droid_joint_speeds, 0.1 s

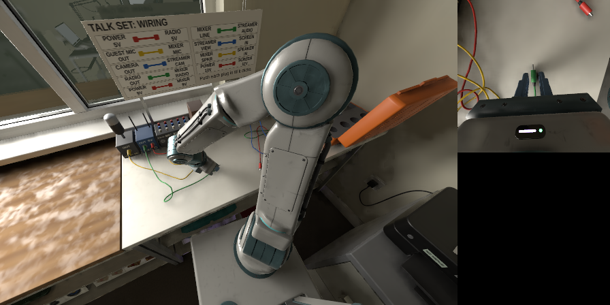R joints 42 13 80 137 -50 59 134, 373 65 28, 22 -44 -87, -89 -46 1, 20. Torso joints 319. Base. Camera -2 125 548, 62 -21 -75, -32 -95 0

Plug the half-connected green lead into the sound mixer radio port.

[-0.13, 0.08, -0.11, 0.01, -0.09, 0.02, 0.10, 0.81, 0.000, 0.000, 0.000, 0.00]
